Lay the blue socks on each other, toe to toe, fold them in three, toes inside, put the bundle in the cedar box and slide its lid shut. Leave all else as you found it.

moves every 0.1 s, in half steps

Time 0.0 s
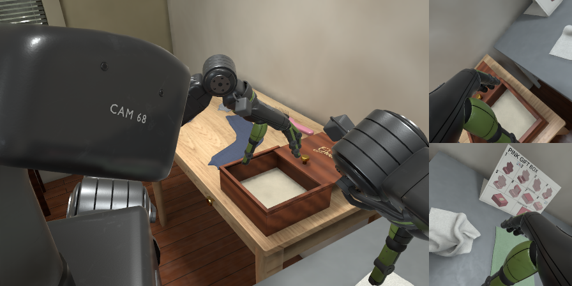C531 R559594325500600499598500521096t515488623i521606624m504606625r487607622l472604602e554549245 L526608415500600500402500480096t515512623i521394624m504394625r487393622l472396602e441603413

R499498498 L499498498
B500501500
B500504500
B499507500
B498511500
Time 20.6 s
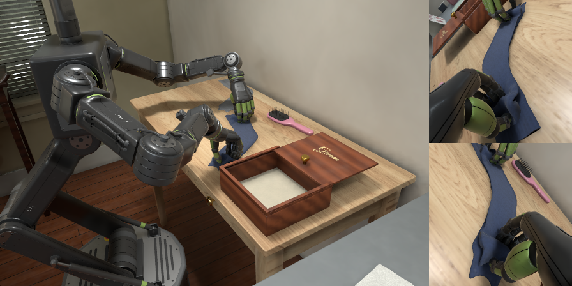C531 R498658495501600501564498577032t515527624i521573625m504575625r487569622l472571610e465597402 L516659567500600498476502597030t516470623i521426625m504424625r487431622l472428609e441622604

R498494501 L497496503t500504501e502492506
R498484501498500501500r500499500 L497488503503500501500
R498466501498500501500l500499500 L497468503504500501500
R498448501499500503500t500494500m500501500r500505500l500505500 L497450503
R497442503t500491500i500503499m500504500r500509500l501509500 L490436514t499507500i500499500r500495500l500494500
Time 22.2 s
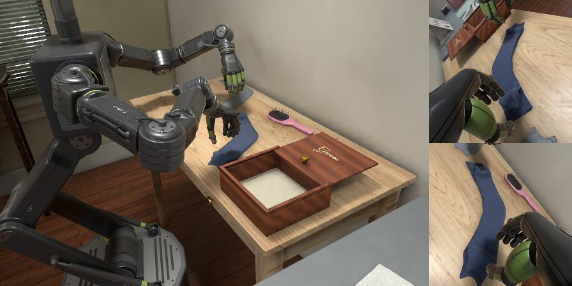C531 R496640497500600499564501577045t515517624i521577626m504577625r487577622l473580610e468590403 L508635581500600500476500597045t515483624i521423625m504423625r487423622l472421609e437613615

R496528501
R497548503501500497500
R497562505503498497500
R497562503
R498552501501500497500
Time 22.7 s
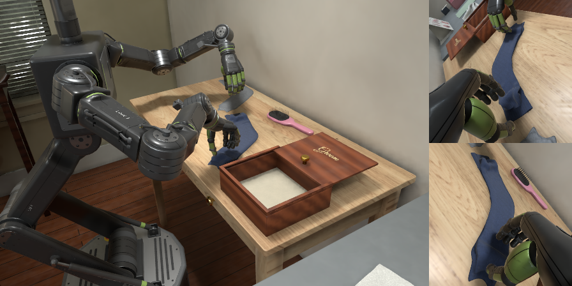C531 R496653498501600501564499577045t515517624i521577626m504577625r487577622l473580610e467596404 L508635581500600500476500597045t515483624i521423625m504423625r487423622l472421609e437613615

R498536501
R497526499
R497514499 L498498501
R497508499
R497508499
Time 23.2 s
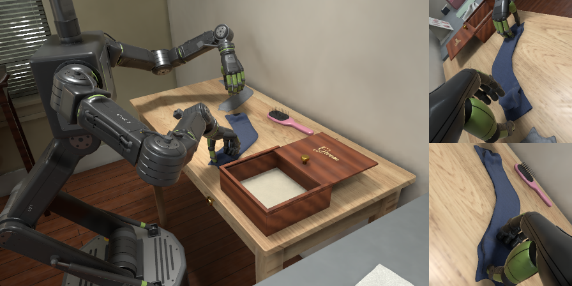C531 R496658499502600502564497577045t515517624i521577625m504577625r487577622l473580610e466599404 L508635581500600500476500597045t515483624i521423625m504423625r487423622l472421609e437612615

hold
Rt500500501
hold
Rt500503501i500497500m500497501r500497500l500498500
R497506499t501506499m500499500r500494500l500494500
R500506500501500502500t501513498i500493499m500497500r500494500l500493500
R500504500t502519496i500491498m500496499r500495500
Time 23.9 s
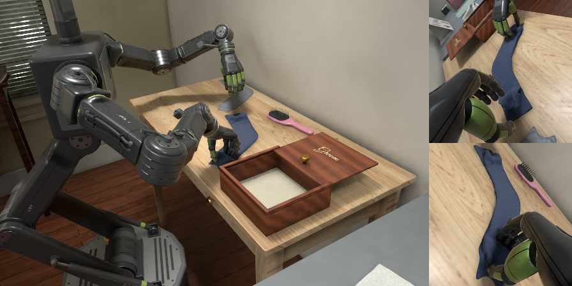C531 R496658499502600502564498577037t515522624i521574625m504574625r487572622l473574610e467599404 L508635581500600500476500597045t515483624i521423625m504423625r487423622l472421609e437612615

R500502500i500491498m500496499l500497500
R500502500t501510497i500493499m500495499r500496500l500496500
R500502500t500506499i500495500m500496500r500496500
R498502501i500495500m500496501r500496500l500496500
R498504501t500504500i500495500r500497500l500497500
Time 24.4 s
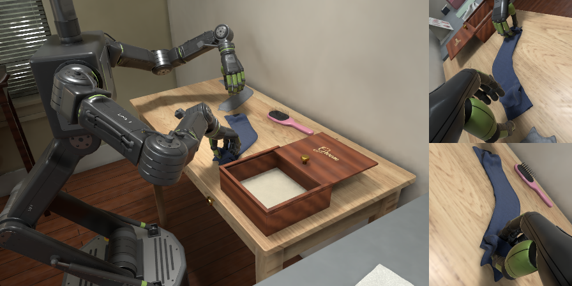C531 R497659500502600502564497577012t517539621i521564624m504568624r487566622l473569610e467600405 L508635581500600500476500597045t515483624i521423625m504423625r487423622l472421609e437612615

R500504500t500504499i500495499m500496500r500496500l500496500
R500504500t500504499i500495499m500496500r500496500l500496500
R500504500t500504499i500495499m500496500l500496500
R498504501t500504499r500498500
R498504501t500504499i500496499m500498500r500498500l500498500
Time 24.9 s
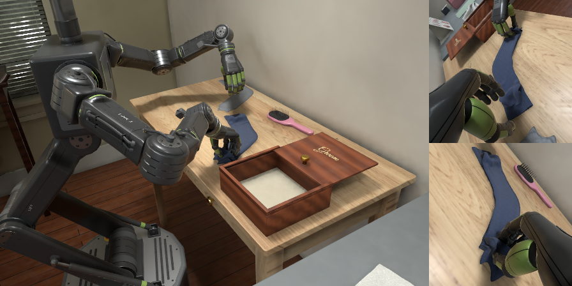C531 R498659501502600502564497577004t517542620i521559624m504562624r487561622l473563610e468600406 L508635581500600500476500597045t515483624i521423625m504423625r487423622l472421609e437612615

Rt500505499i500496499m500498500r500498500
R500504500i500496499m500498500r500498500l500498500
Ri500495499m500498500r500498500
Rt500506498m500498500
Rr500499500l500499500
Ri500495499m500498500r500499500l500499500
R497506499t500507498
Rm500498500r500499500l500499500
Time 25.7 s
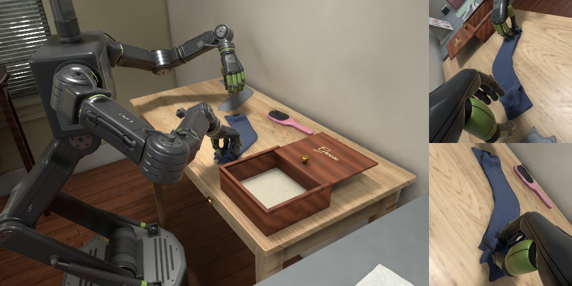C531 R498659501502600502564497577002t517542622i521557624m504560624r487558622l472560610e468600406 L508635581500600500476500597045t515483624i521423625m504423625r487423622l472421609e437612615

R498498501i499495499m500498500r500498500l500498500
R501488502497500503500t500508497i499494498m500497499
R505472509497500503500
R511456513495500504500t500509497r500499500
R518448523495498504500
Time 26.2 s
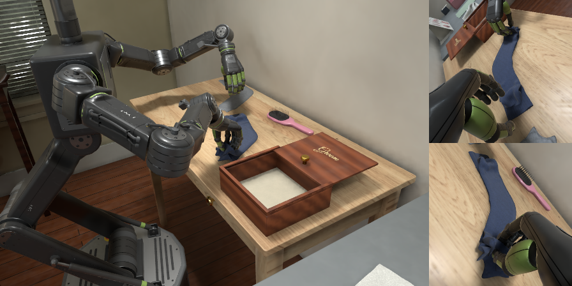C531 R500652503499600499564502577001t517542622i520558624m504558624r487555622l472558610e471597408 L508635581500600500476500597045t515483624i521423625m504423625r487423622l472421609e437612615

R527446535494498506500
R537452547494498506500i500493498l500499500
R543462553493498504500m500497500
R542474558493498504500i500492498r500499500
R540482563495500504500t500509497
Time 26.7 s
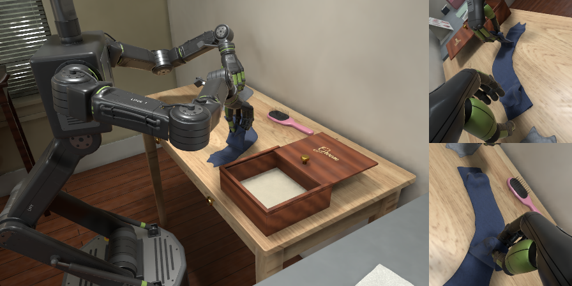C531 R510643517494600492562510578001t517542622i521558625m504558625r487555622l472557610e481591424 L508635581500600500476500597045t515483624i521423625m504423625r487423622l472421609e437612615

R532498565495500504500i500492497m501497499r500499500l500499500
R526510567493498504500t500510496i500492497r500499500
R520526561492498507500t500511496r500499500l500499500
R515538552492500507500m500497499
R509542535493500504500t499506497i500495498m500499499r500502500l500502500
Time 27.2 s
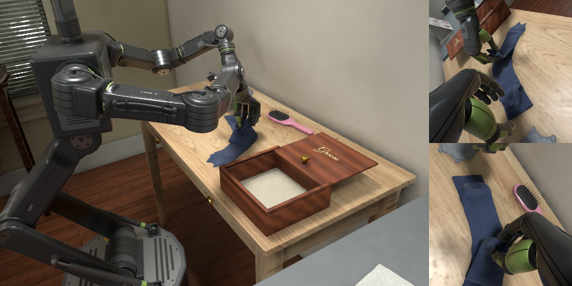C531 R516649533488598485560520577000t517542622i521558625m504558625r487554622l472556610e486592446 L508635582500600500476500597045t515483624i521423625m504423625r487423622l472421609e437613615

R507536521496498501500t499493501i500504500m500506500r500509500l499510500
R503522509498498501500t498483502i500511501m500511501r500511500l500511500
R499508504t498482502i500512501m500511501r500513500l501512500
R499498503r500510500l501509500
R499496503r500506500
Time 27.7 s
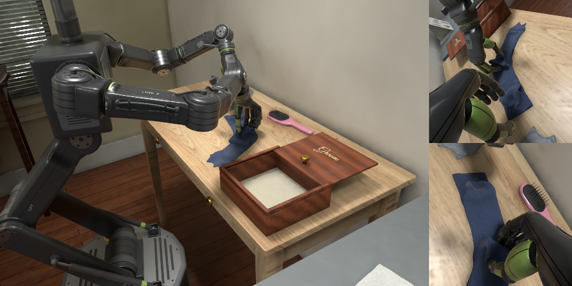C531 R517653535487598483559521578031t515524624i521570626m504570625r487570622l473571610e486594451 L508635581500600500476500597045t515483624i521423625m504423625r487423622l472421609e437613615

hold
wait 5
R499498496
hold
R499498496
hold
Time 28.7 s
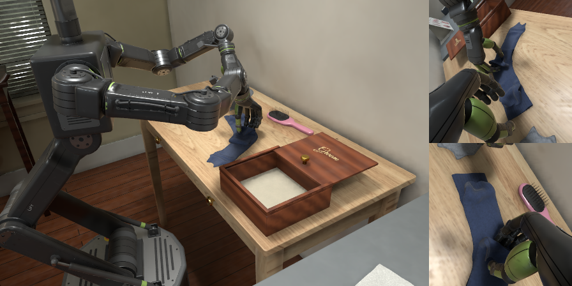C531 R517653535487598483559521578032t515523624i521570626m504570625r487571622l472573610e486594451 L508635582500600500476500597045t515483624i521423625m504423625r487423622l472421609e437613615

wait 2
R499496498
R499488498
R497478499
R497458497505500496500
R497440492508502493500t500495500i500506500m500506500r500505500l500506500
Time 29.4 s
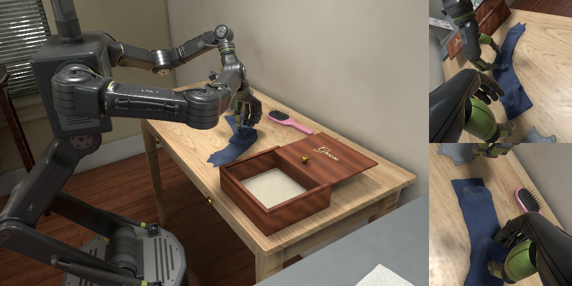C531 R517647535489598486560518578032t515523624i521570626m504570625r487571622l472573610e486592450 L508635582500600500476500597045t515483624i521423625m504423625r487423622l472421609e437613615

R497432472511508490500t500486500i500514500m500514500r500513500l501512500 L498498494
R495436447511516490500r500513500 L501498489
R496446419510524492500l500507499 L507502477
R496460400507530496500 L515504463
R496466392503532497500 L519506456
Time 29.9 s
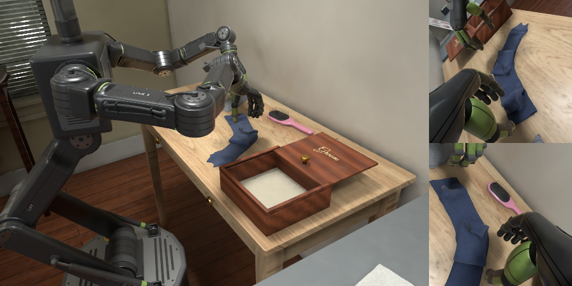C531 R517633517495600495575507565060t515509624i521584626m504584625r487585622l473586609e484586431 L511636576499600500476500597045t515483624i521423625m504423625r487423622l472421609e439613613

R495466390503534497500l500501500 L519506456500502500500
R496464392503534497500 L514506466
R496466392501532497500 L508502479
R494466392501532496500 L501500491
R493466397501532496500
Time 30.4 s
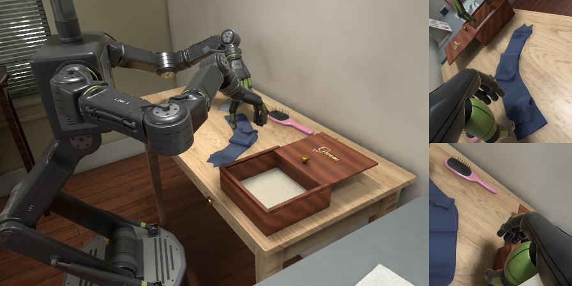C531 R517624488498600500592502539060t515509624i521584626m504584625r487585622l473587609e472583407 L514637570499600500477500597045t515483624i521423625m504423625r487423622l472421609e443613608

R496472417501526497500
R498480442499518498500
R499490471499510498500
R499496492
R498498501
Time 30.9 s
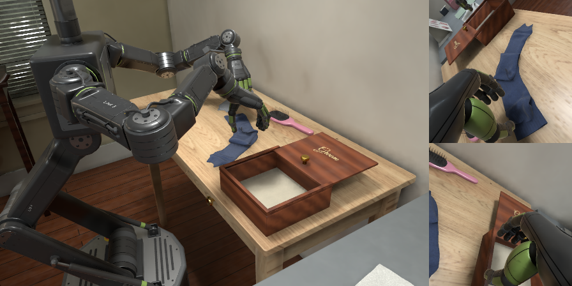C531 R517621477500600500596500528060t515509624i521584626m504584625r487585622l473587609e465581398 L514637570499600500477500597045t515483624i521423625m504423625r487423622l472421609e443613608

hold
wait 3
R499498503
hold
hold
hold
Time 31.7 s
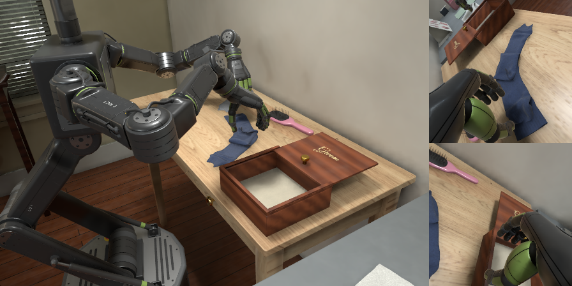C531 R517621478500600500596500528060t515509624i521584626m504584625r487585622l473587609e465581399 L514637570499600500477500597045t515483624i521423625m504423625r487423622l472421609e443613608

R490504508500494500500t500506500i500490500m500495500r500490500l500495500 L496496506
R480510517500488500500 L492494513
R471520527500478500500i500495500m500495500r500495500l500495500 L487494523
R463526535500472500500t500504500i500498500m500495500r500498500l500495500 L484494533
R461528540500468500500t500504500m500495500 L483492537
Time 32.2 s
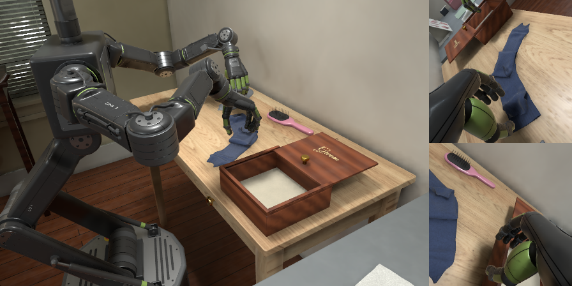C531 R510626484500600500589500545045t515516624i521575626m504577625r487576622l473579609e465583399 L511636575499600500477500597045t515483624i521423625m504423625r487423622l472421609e441613611

R459528541500468500500t500504500l500497500 L482490535
R459530541500468500500i500498500m500499500r500499500 L482492535
R459530541500466500500t501508499i500495499m500498499 L484492533
R460528539500466500500t500501500i500500499m499500500 L487494523
R461526536500470500500i500502500 L492496513
